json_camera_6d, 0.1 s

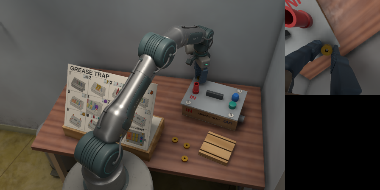R 281 -94 1543, 6 69 72, -31 -67 67, 30. Base. Camera 1197, -6 -69 -72
{"arm": {"position": [0.281, -0.094, 1.543], "rotation": [-0.948, 0.263, -0.181, -0.315, -0.671, 0.671], "gripper": 0.030}, "base": [0.000, 0.000, 0.000]}

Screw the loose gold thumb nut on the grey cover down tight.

{"arm": {"position": [0.279, -0.095, 1.545], "rotation": [-0.936, 0.286, -0.206, -0.348, -0.661, 0.665], "gripper": 0.042}, "base": [0.000, 0.000, 0.000]}
